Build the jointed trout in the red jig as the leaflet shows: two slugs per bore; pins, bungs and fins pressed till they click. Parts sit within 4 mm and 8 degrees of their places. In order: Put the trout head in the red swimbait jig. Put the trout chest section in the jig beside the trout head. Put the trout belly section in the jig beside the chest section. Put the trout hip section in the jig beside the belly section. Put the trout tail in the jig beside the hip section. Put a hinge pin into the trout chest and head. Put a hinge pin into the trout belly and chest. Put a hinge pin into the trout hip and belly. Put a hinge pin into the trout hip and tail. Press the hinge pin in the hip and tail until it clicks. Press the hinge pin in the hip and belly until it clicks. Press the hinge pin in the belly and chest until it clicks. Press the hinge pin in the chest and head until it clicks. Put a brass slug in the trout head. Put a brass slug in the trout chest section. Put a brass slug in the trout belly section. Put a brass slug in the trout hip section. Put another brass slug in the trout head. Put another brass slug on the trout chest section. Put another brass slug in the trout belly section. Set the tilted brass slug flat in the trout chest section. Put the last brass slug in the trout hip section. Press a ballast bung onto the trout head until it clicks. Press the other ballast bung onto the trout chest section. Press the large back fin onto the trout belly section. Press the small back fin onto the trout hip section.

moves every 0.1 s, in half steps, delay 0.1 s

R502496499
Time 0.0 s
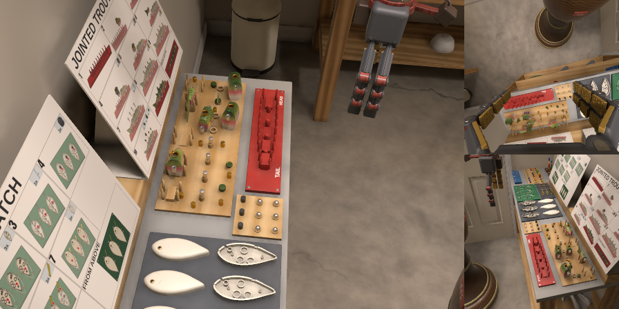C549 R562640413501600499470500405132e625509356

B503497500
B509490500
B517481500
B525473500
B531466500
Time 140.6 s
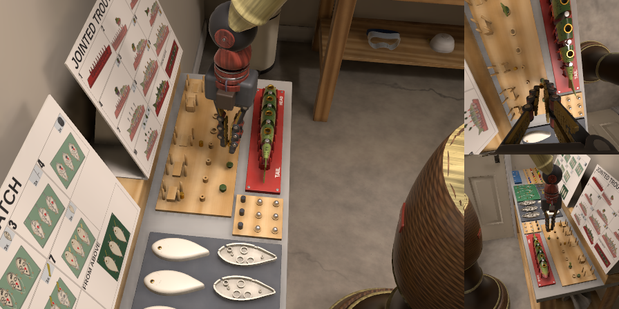C549 R506686430500600499597499477009e566535404

R562474591502468499500
R562474591502470499500
R561476589501470497500
R557482582501472497500
R548494570502476499500
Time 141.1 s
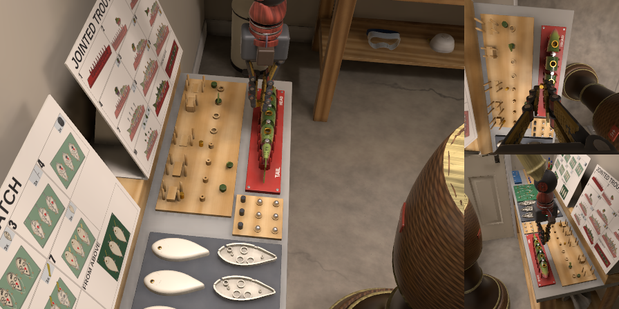C549 R523681454500600498600500505009e577531414

R534508549504482499500
R521520531504488499500
R511524513502494499500
R504522501
R501518497
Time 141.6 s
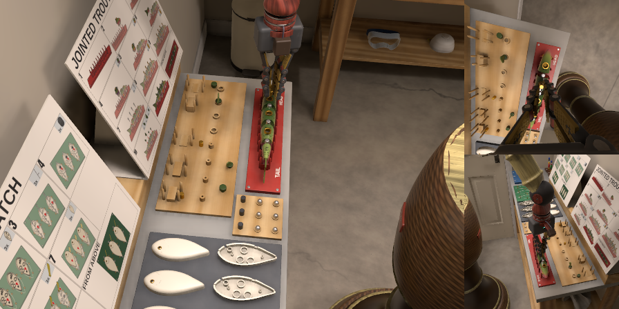C549 R528686462501600499599499515009e578534420

R501512497
R501508497
hold
R501510497
hold
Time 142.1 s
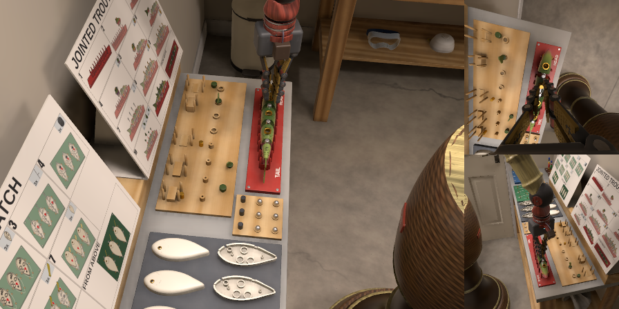C549 R528687462501600500599499515009e577535420

hold
hold
R502508499500500500510
R502506499500500500508
hold
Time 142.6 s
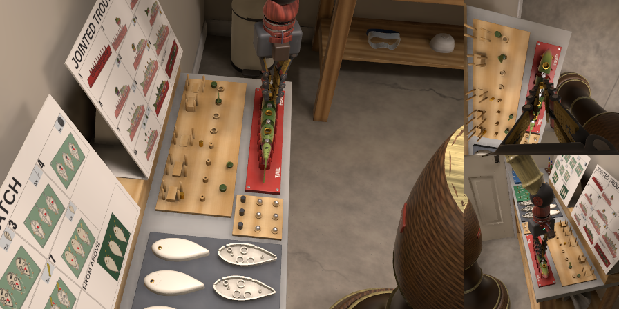C549 R528687461501600500599499515009e576535420

hold
hold
hold
R501488497500502500500
R498478494500508500500
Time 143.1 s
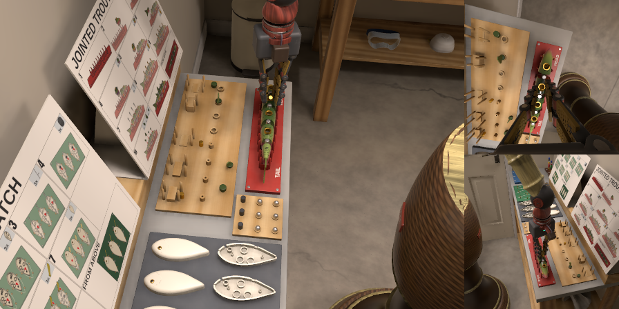C549 R528689462501600499599499514017e576536420

R488472489501522502500
R477470483500536500500
R467476480500550500500
R460488476500562500500
R456500473500568500500
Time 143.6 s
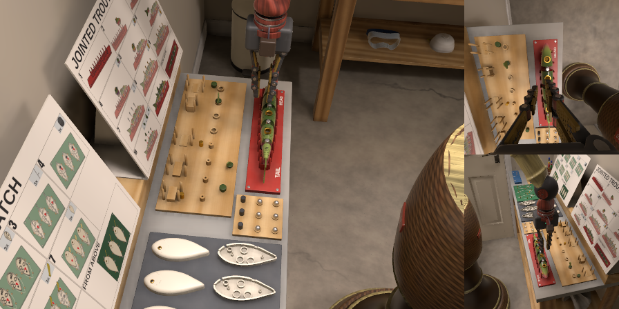C549 R521683458501600500597499476017e575534416

R455504474500570500500
R455506474499570503500
R456508473499570503500
R457508475501570502500
R457508475500570500500
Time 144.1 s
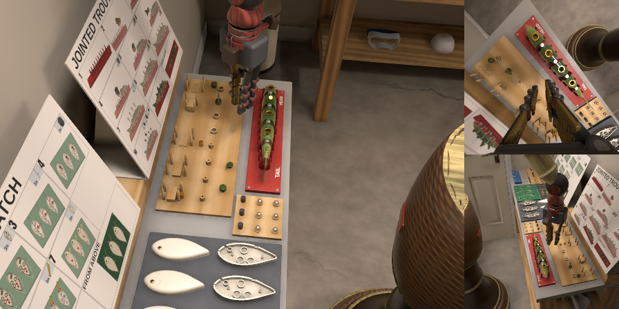C549 R508686451501600500561499421017e567538414

R455508474498570501500
R456510473499570503500
R457512475501570502500
R457516475500570500500
R460524476500564500500
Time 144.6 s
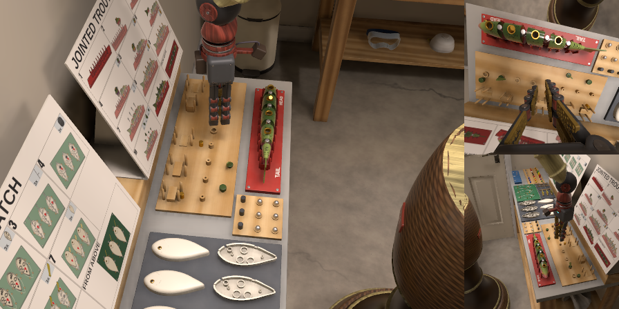C549 R495689444501600499500499400017e559543411

R467534480499554503500
R478538486499538503500
R489532493501522502500
R499524496501510502500
R501512497
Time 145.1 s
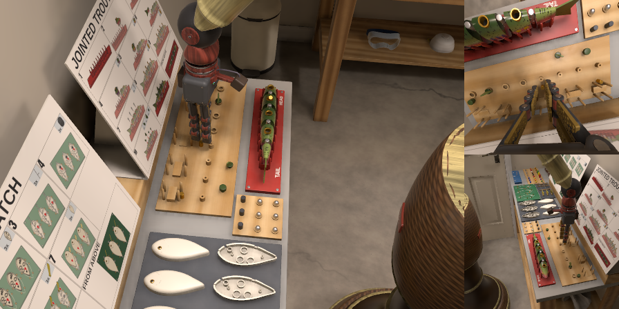C549 R489699441501600499468500405017e553551411

R502502499
hold
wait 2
R502502499
R502510499
R501514497
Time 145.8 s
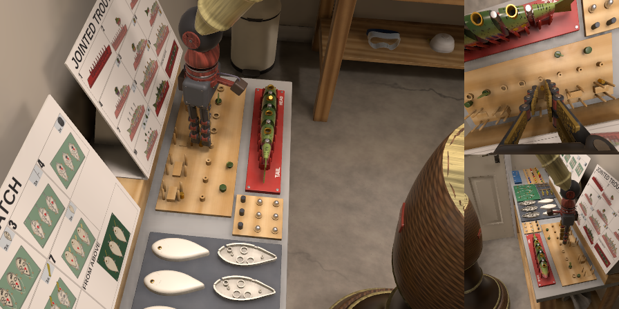C549 R489701441500600499468499405017e552552411

R501514497
R502510499498500501500
hold
R503498501
hold
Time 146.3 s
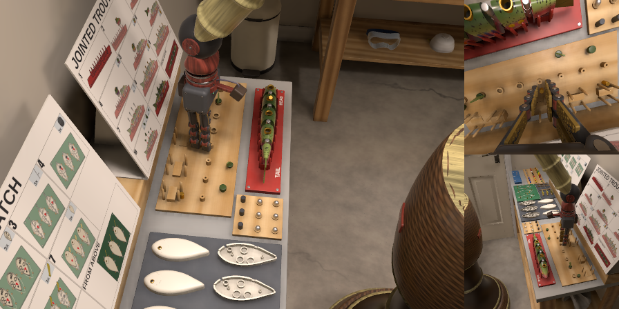C549 R489704441500600498468499405017e551554412

hold
hold
hold
R501496497
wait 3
R502498499500500500483
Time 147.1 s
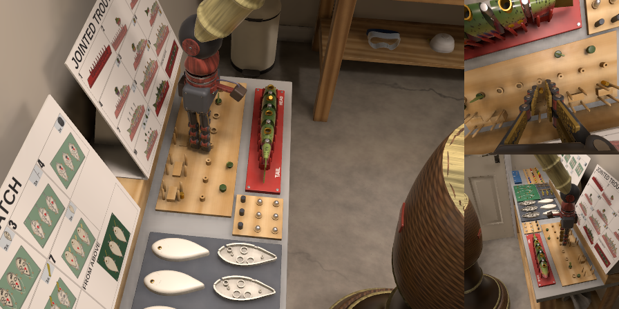C549 R489704440500600499468499405017e551554412

hold
hold
hold
hold
hold
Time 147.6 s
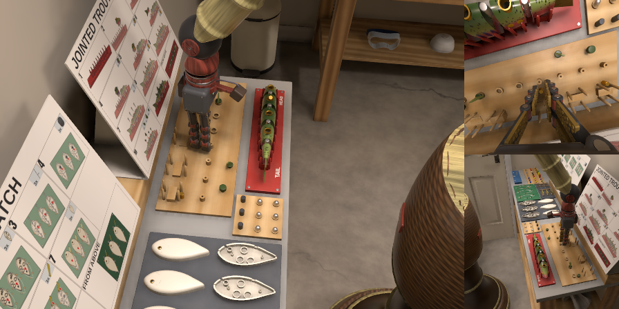C549 R489704440500600499468499405010e551554412

hold
hold
hold
hold
R503488501
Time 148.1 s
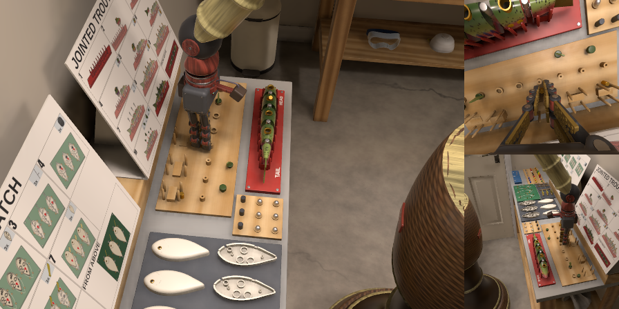C549 R489704440500600498468499405009e551554412

R504474501
R511456502500504500500
R525440504500512500500
R544430510500526500500
R567434516499542498500
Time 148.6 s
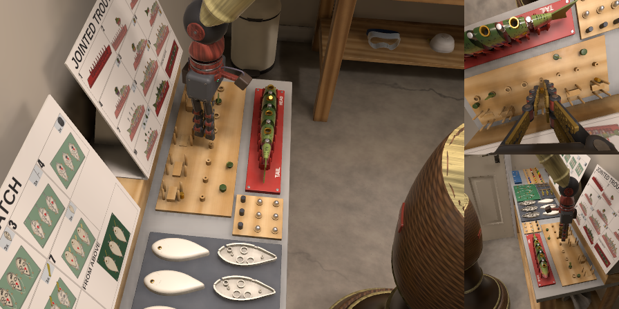C549 R492694441499600499462499407009e555548411

R586446522499554498500
R598456525499562498500
R602466525501564497500
R598476525501560497500
R581490518499550498500
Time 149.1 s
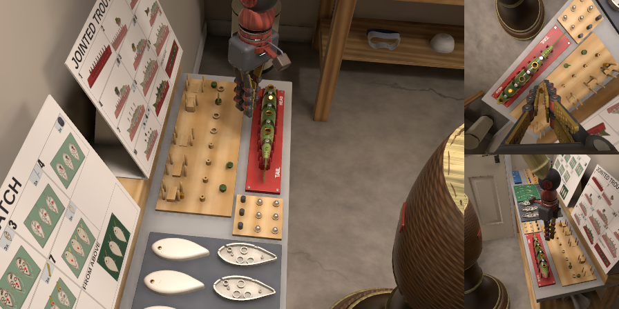C549 R519681448499600500417499444009e576531411

R558508513499536498500
R532520508501522497500
R512524504
R504522499
R503518497500500500500
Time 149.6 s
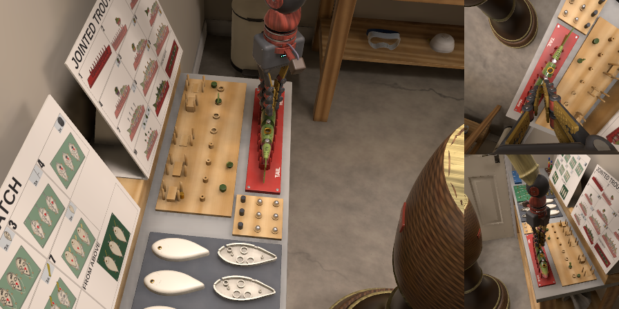C549 R527686450500600500408500460009e577532413

R503510497
R502504499
R502500499
hold
hold
hold
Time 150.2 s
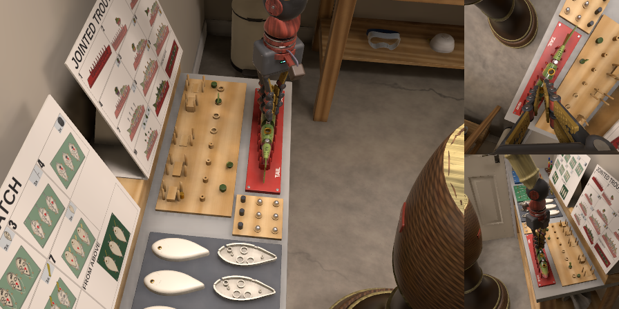C549 R527688450500600500408500460009e576533414

R502496499500500500511
hold
hold
R501498497
hold
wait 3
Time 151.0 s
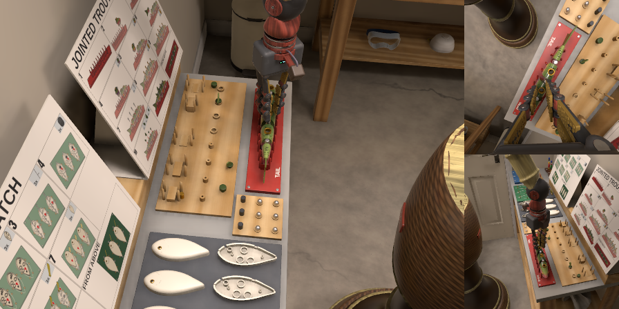C549 R527688450500600500408500460020e576533414

R502490499500498500500
R503478501500496500500
R502468506500486500500
R501462508500470500500
R500468513500454500500
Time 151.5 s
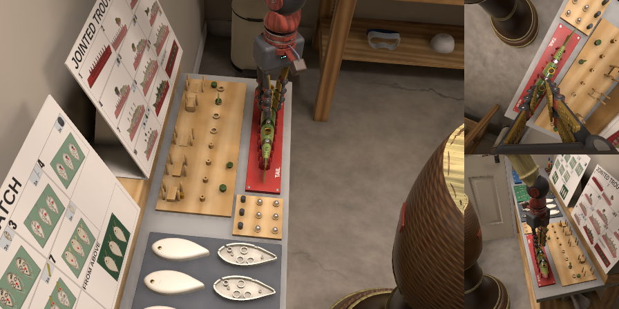C549 R527684451500600500412500453020e579530413

R500482519500440500500
R500492523499430498500
R499494526500428500500
R500496523500428500500
R502496523502428499500
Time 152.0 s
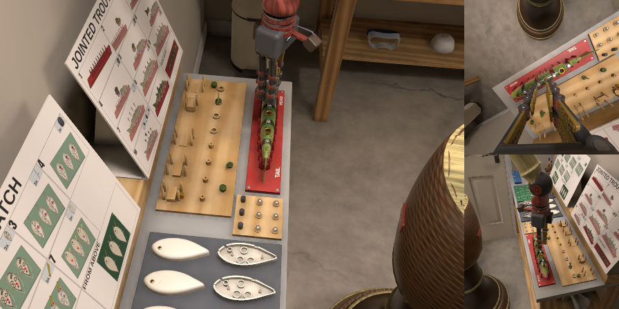C549 R526680457500600499454499411020e579530415

R501498521502432499500
R500502519500440500500
R501508515500454500500
R499510509500468500500
R499508504501482502500
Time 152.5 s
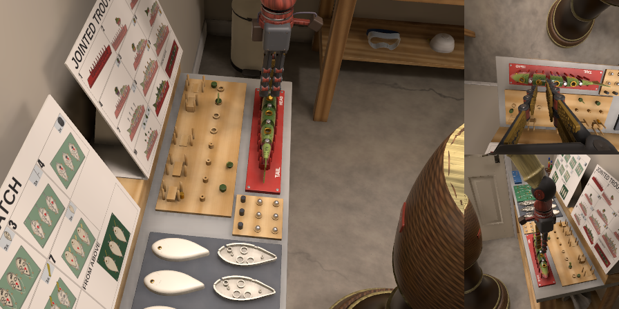C549 R526682462501600499507499400020e578533419

R502504499503492501500
R503500497
R503498497500500500500
R501498497
hold
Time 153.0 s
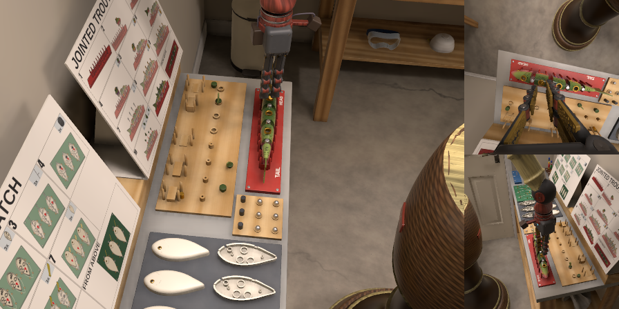C549 R526683462500600499513499401020e578533419

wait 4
R503496497
hold
hold
hold
R501496497502492499497
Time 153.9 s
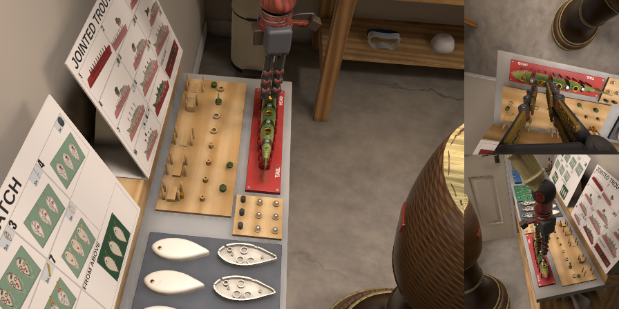C549 R526683462500600499513499401020e578533419

R501496497503480497500
R502496495507466495500
R505498496509452495500
R505496496510442492500
R505496496512436492500
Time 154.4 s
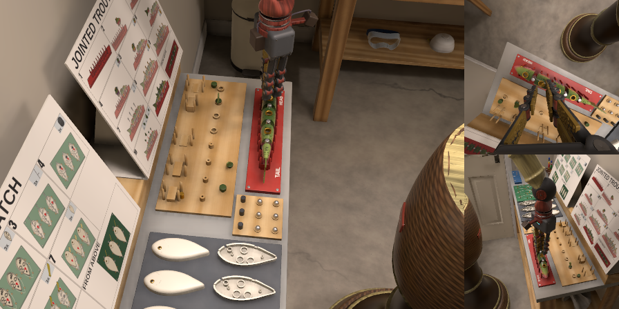C549 R527684462504600504542502409017e577533417

R503496497512434492500
R505496496512434492500
R505496496512434492500
R505496496512434492500
R503496497512434492500
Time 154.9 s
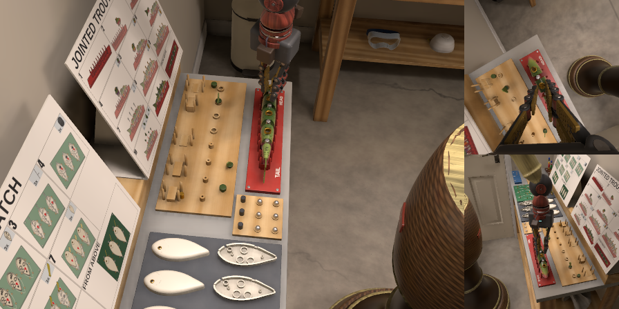C549 R528683461504598519591504458017e577531412

R503496497510436492500
R504498494510442492500
R503500497509450495500
R503500497505466496500
R504502499504480499500
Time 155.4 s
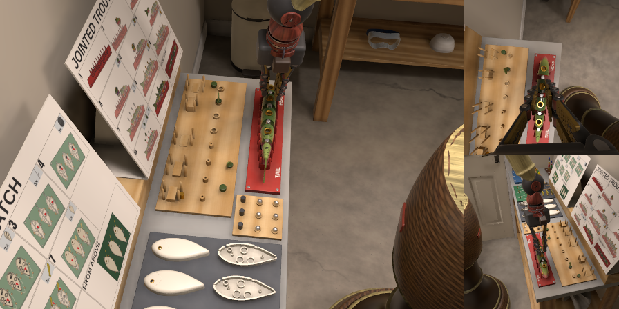C549 R528684461499596527600500507017e578530409

R502502499502488499500
hold
R502498499
hold
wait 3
R503502501
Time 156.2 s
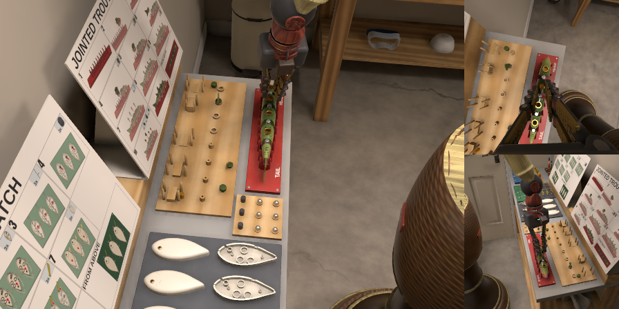C549 R528685461497596528599499512017e578530409

R501506504
R502510506502500499500
R502512506
R501508504
R501502502
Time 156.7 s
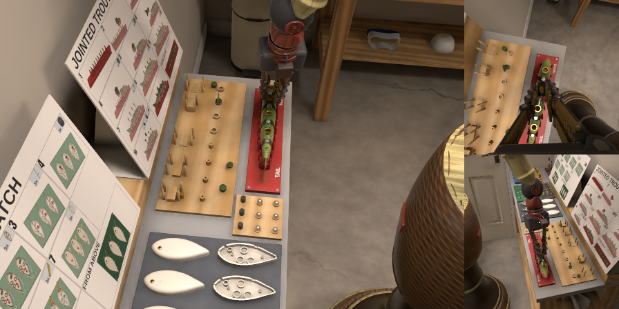C549 R528688462498596529599499512017e577533411

hold
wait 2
R502498499500500500483
hold
Re492498507
hold
